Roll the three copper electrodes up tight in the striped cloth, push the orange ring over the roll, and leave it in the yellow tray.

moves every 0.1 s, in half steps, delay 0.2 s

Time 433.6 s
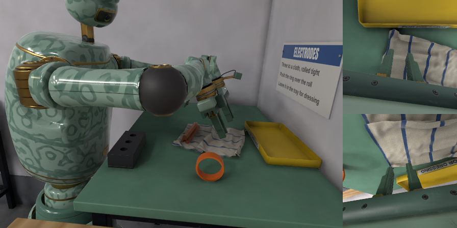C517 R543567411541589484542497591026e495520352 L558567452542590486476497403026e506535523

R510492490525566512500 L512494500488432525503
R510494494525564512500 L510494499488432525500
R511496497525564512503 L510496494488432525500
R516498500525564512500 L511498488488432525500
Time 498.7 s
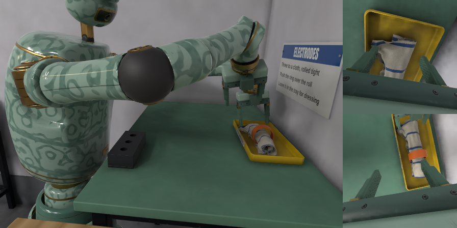C517 R555541416523584550597479490084e489513342 L582573456519598498598481489086e509524493

L498512499
L500504500499500497477
hold
L499500502499500497490
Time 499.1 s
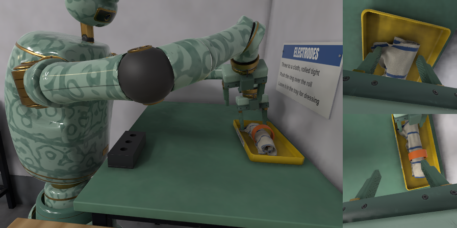C517 R555541415523584550597479490084e489513342 L582577456519598498597480489059e509527494

L500500500499500497490
L502500501499500497490
L500500500499500497490
L500502500499500497497
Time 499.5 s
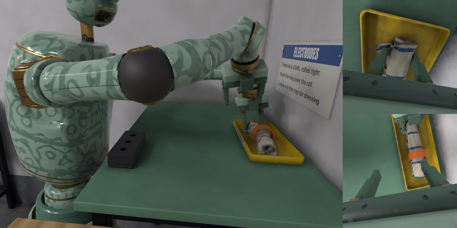C517 R555541415523584550597479490084e489513342 L582577456521598497597479489039e509527496

hold
L499498502500500500497
hold
hold
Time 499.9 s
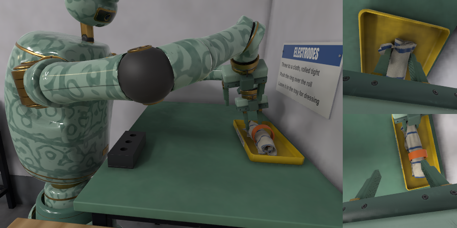C517 R555541415523584550597479490084e489513342 L582578456522597497597478489034e509528497

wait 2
L500492500500500500512
L501482498500500500526
L500466500502500501500
L497456501501500503513
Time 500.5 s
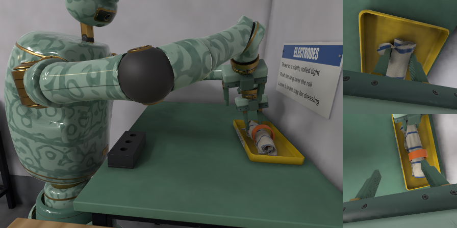C517 R555541415523584550597479490084e489513342 L583577456522597497597478489058e509527496

L496466502500500504500
L495480501501500503513
L495488501
L494490503501500503500
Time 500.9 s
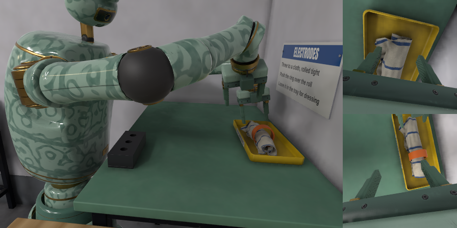C517 R555541415523584550597479490084e489513342 L582569456520598497597480489084e509523494

hold
hold
hold
hold
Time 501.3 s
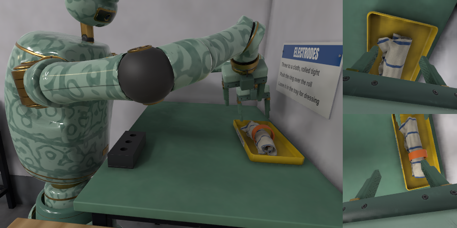C517 R555541415523584550597479490084e489513342 L582568457519598498598481489086e509522494

L498514503
L498530508
L498530508
L500524504
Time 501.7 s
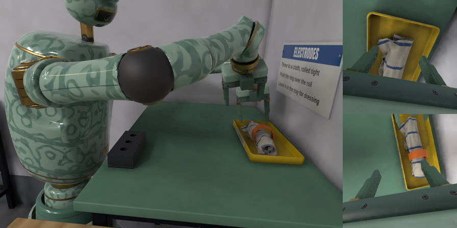C517 R555541415523584550597479490084e489513342 L581571457519598498598481489086e509524495

L497520501
L497516501498500499487e503504511
L502510501499500497500
L504502500499500497487
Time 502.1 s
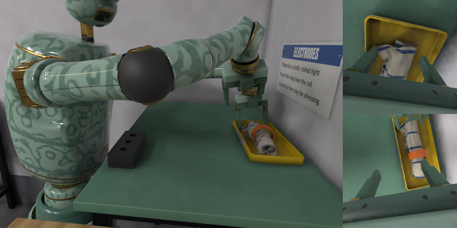C517 R555541415523584550597479490084e489513342 L581577458519598498598481489073e509527497

L504500498
L504500500501500498490
L504502500499500497485
L503500499499500497490
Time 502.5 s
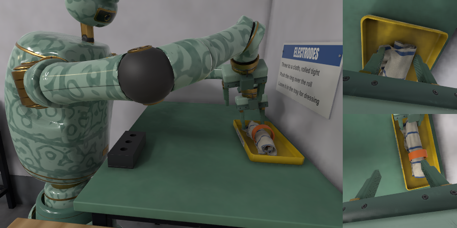C517 R555541415523584550597479490084e489513342 L582577458520598497597480489050e509527497

L500500500499500497490
L501500498499500497490
L502498501501500498490
L502496501
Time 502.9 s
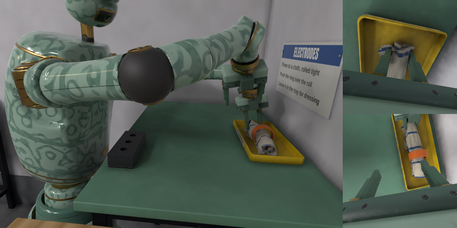C517 R555541415523584550597479490084e489513342 L583578458522598497597478489030e509527497

L500496500500500500497
L500496500
hold
hold
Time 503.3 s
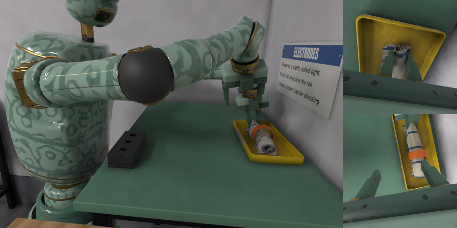C517 R555541415523584550597479490084e489513342 L584577458522597497597478489022e509527496

hold
L501486498500500500521
L504472500500500500531
L504456500
L500440504500500500512
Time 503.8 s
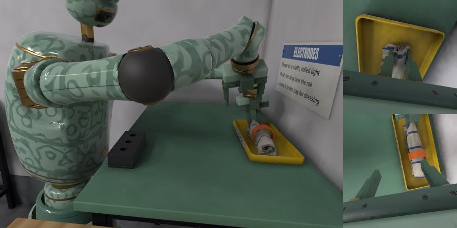C517 R555541416523584550597479490084e489513342 L584575458522597497597478489048e509525495

L492422514
L483416525
L471430527
L459450527e496476574
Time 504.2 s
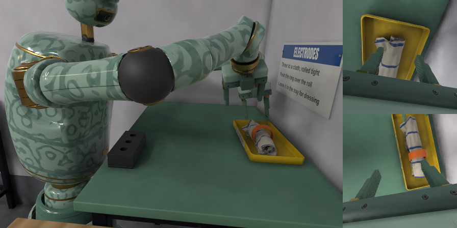C517 R555541415523584550597479490084e489513342 L584561460522597497597478489066e509518498

L452462527
L446466529
L444466528
L448470525499500502500
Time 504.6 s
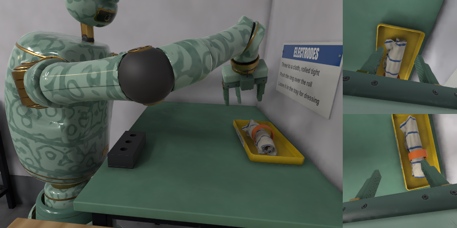C517 R555541415523584550597479490084e489513342 L574550466523597497597477489066e508513515

L465480517
hold
hold
hold
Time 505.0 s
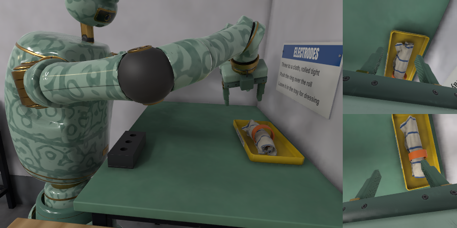C517 R555541416523584550597479490084e489513342 L566545470523597497597477489066e506511523

hold
hold
hold
hold
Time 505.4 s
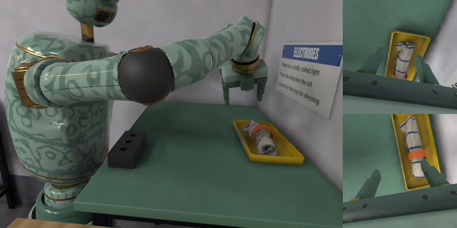C517 R555541415523584550597479490084e489513342 L566545470522597497597478489066e506511522

hold
hold
hold
hold
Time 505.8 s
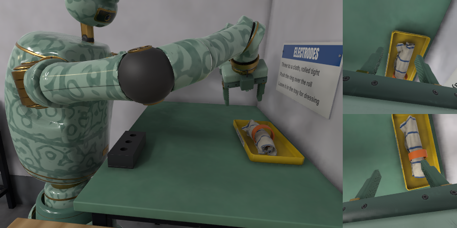C517 R555541415523584550597479490084e489513342 L566545470522597497597478489066e506511522

hold
hold
hold
hold
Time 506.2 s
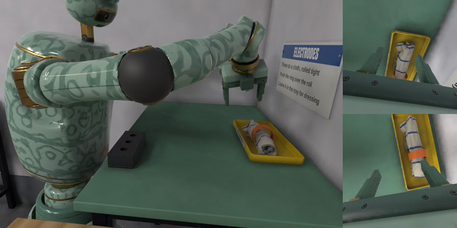C517 R555541415523584550597479490084e489513342 L566545470522597497597478489066e506511522

done
